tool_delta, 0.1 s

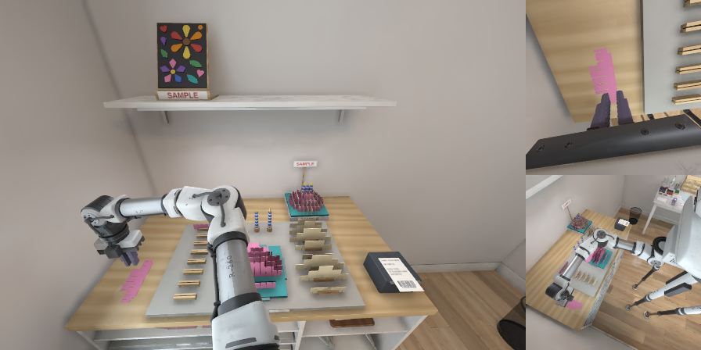R -444 546 375, 1 100 -1, 99 0 11, 13. Base. Camera 654, 0 49 87, 100 0 0

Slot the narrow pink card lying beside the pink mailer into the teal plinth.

R506477534500501506500 B500500500
